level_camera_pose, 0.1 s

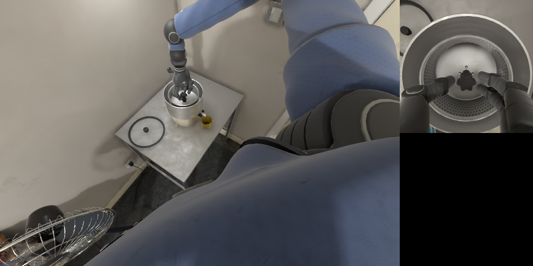R -100 715 665, 1 100 1, 56 -1 83, 47, tips 0 -36 176, 15 34 178, -15 34 178. Base. Camera 928, 0 88 48, 100 0 0
R475679416501600501556499583047t500500500i500500500m500500500 B500500500

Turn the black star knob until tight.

R475679416500600500530500595047
